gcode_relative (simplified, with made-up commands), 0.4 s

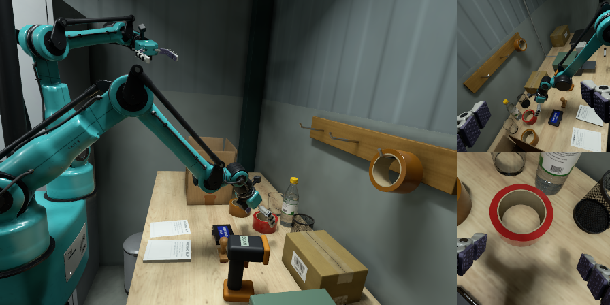R 743 49 76, 52 28 -80, 49 -87 0, 116. L 352 308 643, 57 -74 -36, -82 -54 -19, 116. Camera 412 -782 559, 21 95 -25, 98 -19 8

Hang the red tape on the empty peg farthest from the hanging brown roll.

T1 G91 G1 X27.6 Y33.8 Z-29.3 A0.1 B0.0 C1.5 S116.0
